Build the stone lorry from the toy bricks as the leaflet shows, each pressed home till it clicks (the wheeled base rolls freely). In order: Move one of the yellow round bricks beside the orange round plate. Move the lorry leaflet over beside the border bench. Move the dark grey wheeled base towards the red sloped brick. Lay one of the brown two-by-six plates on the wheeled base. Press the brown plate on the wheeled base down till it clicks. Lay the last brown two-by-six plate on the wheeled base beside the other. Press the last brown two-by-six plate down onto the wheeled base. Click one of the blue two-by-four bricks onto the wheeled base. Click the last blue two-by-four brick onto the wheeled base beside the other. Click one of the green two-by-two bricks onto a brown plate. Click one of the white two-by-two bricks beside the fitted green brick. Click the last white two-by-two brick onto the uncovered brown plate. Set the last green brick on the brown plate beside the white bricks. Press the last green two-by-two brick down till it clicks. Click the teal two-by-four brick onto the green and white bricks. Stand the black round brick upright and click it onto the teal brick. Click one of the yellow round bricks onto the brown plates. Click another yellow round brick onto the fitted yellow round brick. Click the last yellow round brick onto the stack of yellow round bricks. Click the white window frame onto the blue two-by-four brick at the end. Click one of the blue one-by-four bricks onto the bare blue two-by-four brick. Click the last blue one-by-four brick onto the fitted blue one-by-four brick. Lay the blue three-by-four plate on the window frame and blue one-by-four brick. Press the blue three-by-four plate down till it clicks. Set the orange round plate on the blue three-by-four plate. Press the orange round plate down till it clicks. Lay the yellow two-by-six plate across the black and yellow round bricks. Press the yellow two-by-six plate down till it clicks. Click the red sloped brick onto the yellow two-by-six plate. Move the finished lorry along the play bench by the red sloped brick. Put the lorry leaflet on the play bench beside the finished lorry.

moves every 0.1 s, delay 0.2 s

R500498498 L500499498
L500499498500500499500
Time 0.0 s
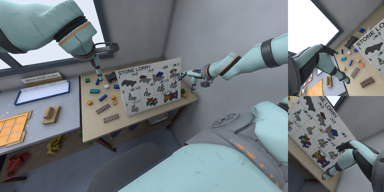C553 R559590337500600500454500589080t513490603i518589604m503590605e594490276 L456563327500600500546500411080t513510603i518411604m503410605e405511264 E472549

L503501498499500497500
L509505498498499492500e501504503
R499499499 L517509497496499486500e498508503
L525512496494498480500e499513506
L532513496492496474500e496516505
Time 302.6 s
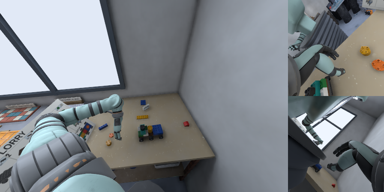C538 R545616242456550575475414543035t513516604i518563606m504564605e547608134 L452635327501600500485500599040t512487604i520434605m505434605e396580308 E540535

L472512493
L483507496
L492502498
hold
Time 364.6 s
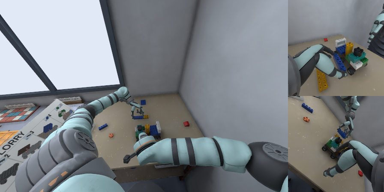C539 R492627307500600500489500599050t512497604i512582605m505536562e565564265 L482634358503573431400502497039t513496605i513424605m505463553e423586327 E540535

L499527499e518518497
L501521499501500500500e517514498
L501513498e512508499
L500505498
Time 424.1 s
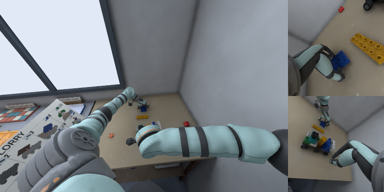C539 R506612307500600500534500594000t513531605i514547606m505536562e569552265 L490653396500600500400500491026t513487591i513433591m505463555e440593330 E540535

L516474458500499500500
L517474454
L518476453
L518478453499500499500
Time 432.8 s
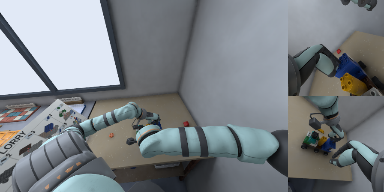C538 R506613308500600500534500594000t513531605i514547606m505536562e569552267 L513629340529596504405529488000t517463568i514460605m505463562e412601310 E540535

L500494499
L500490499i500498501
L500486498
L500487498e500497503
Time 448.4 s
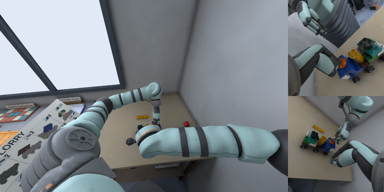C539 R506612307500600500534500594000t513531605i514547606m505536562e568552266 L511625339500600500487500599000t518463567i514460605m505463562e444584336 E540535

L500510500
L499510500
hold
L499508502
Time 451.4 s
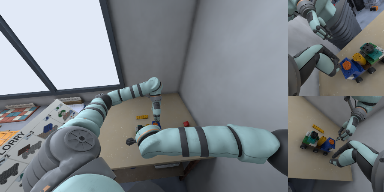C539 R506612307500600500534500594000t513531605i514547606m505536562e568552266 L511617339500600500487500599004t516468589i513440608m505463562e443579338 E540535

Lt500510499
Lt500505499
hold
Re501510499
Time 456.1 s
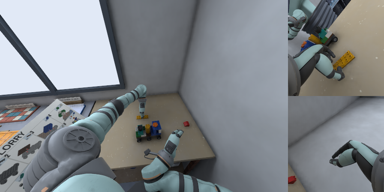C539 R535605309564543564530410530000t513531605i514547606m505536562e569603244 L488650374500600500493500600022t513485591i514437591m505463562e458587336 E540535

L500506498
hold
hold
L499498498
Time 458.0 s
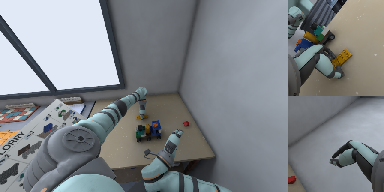C539 R535605309564543564530410530000t513531605i514547606m505536562e568603244 L488655374500600500493500600016t514481590i514441591m505463557e461588335 E540535

L501477492
L501471480500499500500
L501467466500498500500
L501465457499497500500
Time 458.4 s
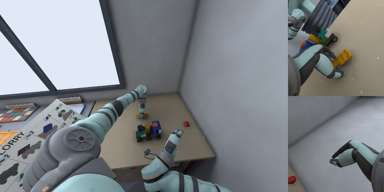C539 R535605309564543564530410530000t513531605i514547606m505536562e568603244 L488649373500600500493500600016t514481590i514441591m505463555e455587335 E540535

L502465453499497500500
L503468452499497500500
L503471452
L503476455498498499500
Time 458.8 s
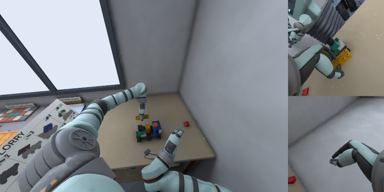C539 R535605309564543564530409530000t513531605i514547606m505536562e569603244 L489635356499600502490498599016t514481590i514441591m505463555e435584334 E540535

L503483462498497499500e485499494
L502496477
L501507491
L500507498
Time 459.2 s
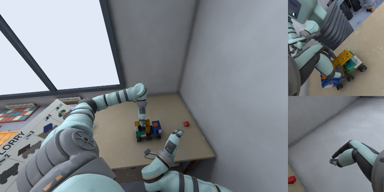C539 R535605309564543564530410530000t513531605i514547606m505536562e569603244 L490625338500600501487499599016t514481590i514441591m505463555e425581331 E540535

L500502499
hold
hold
hold
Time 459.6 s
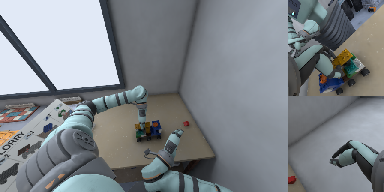C539 R535605309564543564530410530000t513531605i514547606m505536562e569603244 L490627336500600500486500599016t514481590i514441591m505463555e424583330 E540535

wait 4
L501499499
hold
L500498499
hold
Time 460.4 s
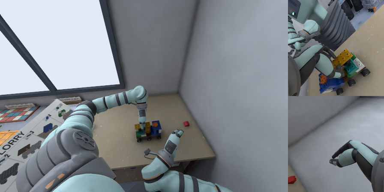C539 R535605309564543564530410530000t513531605i514547606m505536562e569603244 L490627336500600500486500599016t514481590i514441591m505463555e424583330 E540535

hold
L501499499499501503500
L501500499498501505500
L501499499498500503500
L500499499499500501500
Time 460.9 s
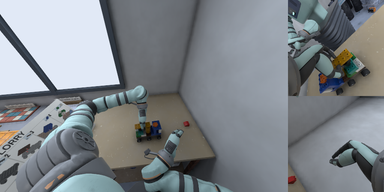C539 R535605309564543564530410530000t513531605i514547606m505536562e569603244 L490627336498600499487500599016t514481590i514441591m505463555e425582331 E540535

L499501499
L500502498
L500502498
L500502499
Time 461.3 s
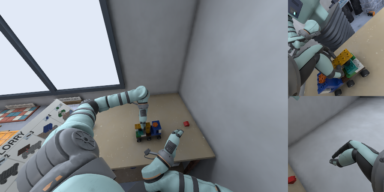C539 R535605309564543564530410530000t513531605i514547606m505536562e569603244 L490628336495600497487502599016t514481590i514441591m505463555e427582332 E540535

hold
hold
hold
hold
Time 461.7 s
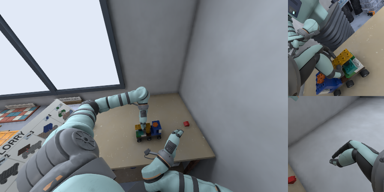C539 R535605309564543564530410530000t513531605i514547606m505536562e569603244 L490629336495600497487502599016t514480590i514441592m505463555e427583331 E540535

hold
L500499499
hold
Lt500498500i501504499m500499499
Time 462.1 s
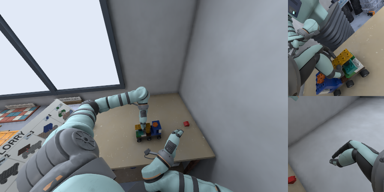C539 R535605309564543564530410530000t513531605i514547606m505536562e569603244 L490629336495600497487502599016t514480590i514441592m505463555e427583332 E540535

Lt500499500i500501500m500500499
Lt500501500i500499500m500501500
Lt500502500i500498500m500501501
Lt500503500i500498500
Lt500503500i500497500
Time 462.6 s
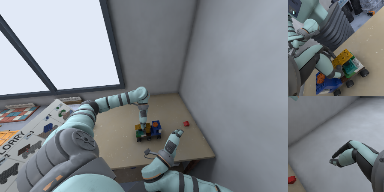C539 R535605309564543564530410530000t513531605i514547606m505536562e569603244 L490629336495600497487502599016t514481590i514440592m505464554e427583331 E540535

Li499497500
Lm500500501
Lt500501500m500500504
L500495499m500500505
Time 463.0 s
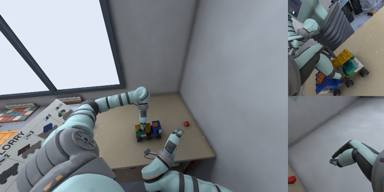C539 R535605309564543564530410530000t513531605i514547606m505536562e569603244 L490630336495600497487502599021t514484590i514437592m505464555e427583331 E540535

L501490499m500500505
L503486500496500498500
L505484502492500495500m500499502
L505485502492499495500
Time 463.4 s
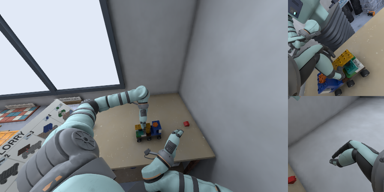C539 R535605309564543564530410530000t513531605i514547606m505536562e569603244 L491627336496600497487503599022t514485590i513436592m505464560e427582332 E540535

L504489501495499497500
L502494500498500499500m500500501
hold
hold
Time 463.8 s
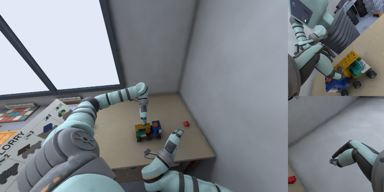C539 R535605309564543564530410530000t513531605i514547606m505536562e569603244 L493622337502599487486513598022t514485590i513436592m505463562e428580333 E540535

hold
Lt510494503i500494502m500500504
Lt531479501i501473505m499491526
Lt541461492i503458500m498455543
Lt533448478i507454489m498418525
Lt507447470i507471487m500417496
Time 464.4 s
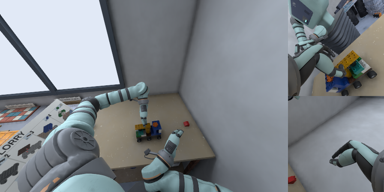C539 R535605309564543564530410530000t513531605i514547606m505536562e569603244 L493622337501599487487514598021t525479593i513428595m505463570e428579333 E540535

Lt495463475i506487491
Lt488479486i503496496m501489492
Lt493494497i499506506m500506504
Lt495509507i493531520m499538517
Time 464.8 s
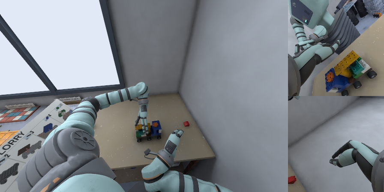C539 R535605309564543564530410530000t513531605i514547606m505536562e569603244 L493622337501599487487514598029t556421567i520383585m503376591e428580333 E540535

Lt491523512i493559523m500573500
Lt482535508i496566513m502576470
Lt473539500i499546503m502549461
Lt478527496i500521498
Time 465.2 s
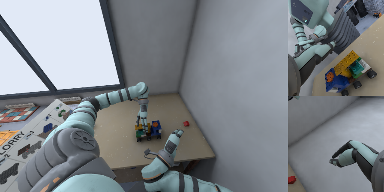C539 R535605309564543564530410530000t513531605i514547606m505536562e569603244 L493622337501599487487514598000t546423570i515410603m503414606e428580333 E540535

Lt486515496i500506499
Lt495505497i500503499m500501494
Lt498502498
L501500498t498502498i500505499
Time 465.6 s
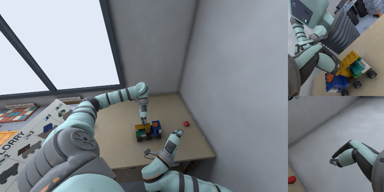C539 R535605309564543564530410530000t513531605i514547606m505536562e569603244 L493622337501599487487514598000t521460571i514454606m505463567e428580333 E540535

L501503498
L500505498
L500505498
L500505498i500499500
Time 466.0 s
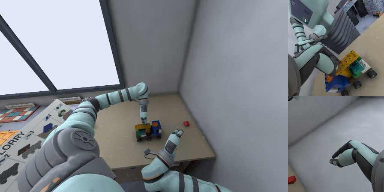C539 R535605309564543564530410530000t513531605i514547606m505536562e569603244 L493623337501599486487514598000t518462568i514459605m505464563e428580333 E540535

L500505499
L500506499500500500500
L500508499
L499510500500500500500
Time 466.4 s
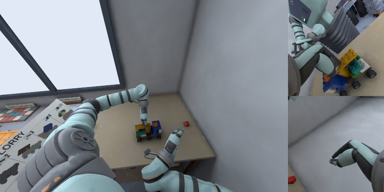C539 R535605309564543564530410530000t513531605i514547606m505536562e569603244 L493625337502599486487514598000t518463568i515461604m505464563e429582333 E540535

L499511501i499494502
L499511500
hold
L499506501i499496501
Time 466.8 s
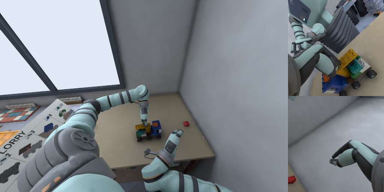C538 R535605310564542564530409530000t513531605i514547606m505536562e569603245 L493627337502599486487514598000t517463568i515463603m505464563e429583334 E540535

L499503501
L499498500i499496501
L499493500i499496501
L499488499
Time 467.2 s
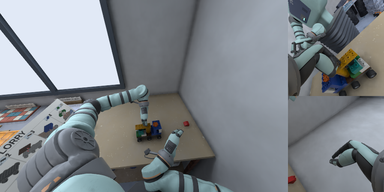C538 R535605310564543564530410530000t513531605i514547606m505536562e569603245 L493626337502599486487514598000t517463568i515461604m505464563e429582333 E540535

L500485498
Li500499500
L500496498
Li500499500
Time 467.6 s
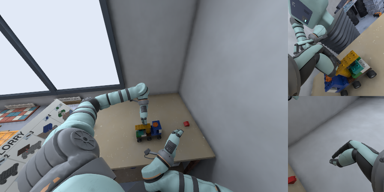C539 R535605309564543564530410530000t513531605i514547606m505536562e569603244 L493623337502599486487514598000t517463568i515460604m505464563e428580333 E540535

L500498499i500499500
Li500499500
Li500499500
Li500498501
Lt500500506i499491503m500500503
Lt499507524i498475504m499496518
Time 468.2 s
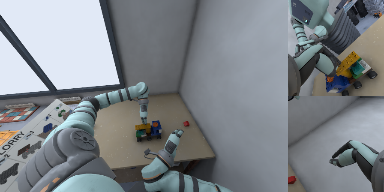C539 R535605309564543564530410530000t513531605i514547606m505536562e569603244 L493622337502599486487514598000t517463568i515462604m505464563e428579333 E540535

Lt497527536i501462503m499477536
Lt496542529i505460498m500456537
Lt497541513i504474497m501456523
Lt498524501i502486497m501467507
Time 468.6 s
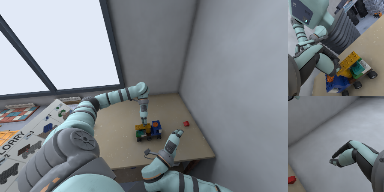C539 R535605309564543564530410530000t513531605i514547606m505536562e569603244 L493622337502599486487514598005t516469590i514442608m504460582e428579333 E540535

Lt499511498i503490497m501483500
Lt500505499
Li502493498m500497500
R501497498 L500497499
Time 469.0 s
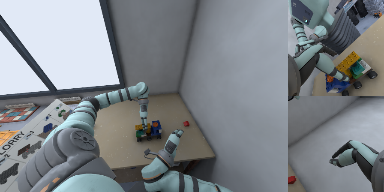C539 R535605309564543564530410530000t513531605i514547606m505536562e569603244 L493622337502599486487514598077t513507604i518419607m505416605e428579333 E540535

R501491498 L502492499500498500500
R504491494497500504500 L506490500500493500500t500491501i500505500m500505500
R509500485490500510500e506513483 L513494501500485501500t500485501i500511501m500511500e502507498
R514509477484500515500e506524470 L520499503500477502500t500485501i500513500m500512500
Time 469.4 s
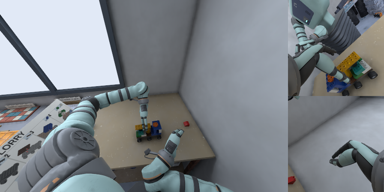C539 R535604309564543564530410531000t513531605i514547606m505536562e569603244 L493621337502599486485514598080t513511603i520411604m505411605e428578334 E540535

R518515472481501519500e505528463 L525502504500472502500t499488500i500512500m500512500
R520518471480501520500e503526462 L527503504500471502500t499490500i500512500m500512500
R520521471479500520500e502522462 L527503504500470502500t500494500i500505500m500511500
R520523471479500521500e500519463 L526503505500469502500t500496500i500505500m500505500
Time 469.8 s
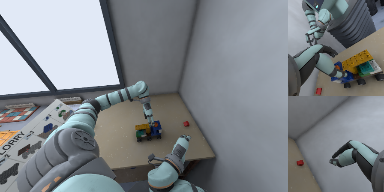C539 R540607302554564555545423546000t513531605i514547606m505536562e572612233 L500620338503599486460514591061t513496605i520424605m505422605e429583332 E540535

R520524471479501521500e498517464 L526503505500469501500i500501500m501500500
R520525472479501519500 L527504504500469501500t500492499i500504499m500502499
R518524475481500518500 L527504504500469502500t500501500i500501500m500501500
R515520479485500515500 L527504505500470502500t500495500i500504500m500504500
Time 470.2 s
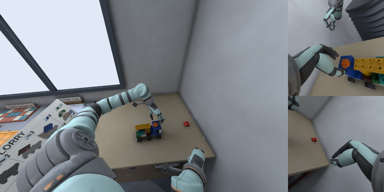C539 R548620287524594525566465566000t513531605i514547606m505536562e572621216 L513623341506599488420512559043t513489605i520433605m505432605e429587330 E540535

R511513485489500510500e498504487 L527504505500470501500t500502500i500499500m500501500
R506507491494501506500e502501495 L527505504500469501500i500499500
R502502496498501502500 L527505504500469501500m500499500
L527506504500469501500e518514497
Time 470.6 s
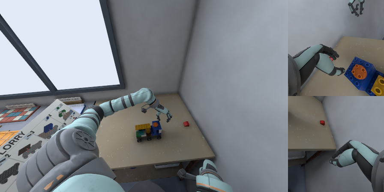C539 R554629278502600502570497571000t513531605i514547606m505536562e570625206 L525625344507599490402509517037t513485604i520436605m506435605e432591330 E540535

L527507504499469500500t500501500e523518495
R500498499500500500500 L527507505499469500500e527519494
L527508504499469500500
L527508504499469500500
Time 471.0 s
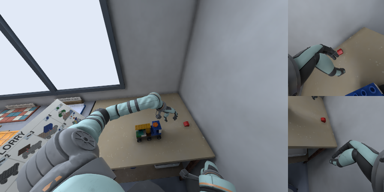C539 R555630277500600500571500571000t513531605i514547606m505536562e570625205 L537628347510599492405507471040t512487604i520434605m506434605e439596329 E540535

L527509504499470500500
L527509504499469500500
L527509504499469500500
L527509505499469500500
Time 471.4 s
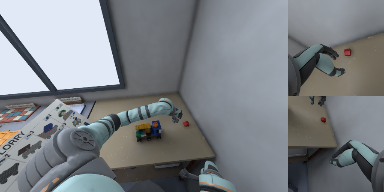C539 R555630277500600500571500571000t513531605i514547606m505536562e570625205 L549633349513599493428505431041t512487604i520434605m506434605e454604325 E540535

L527509505499469500500
R500499499 L526509504499470500500
L524509503499473500500
L520509502499478500500
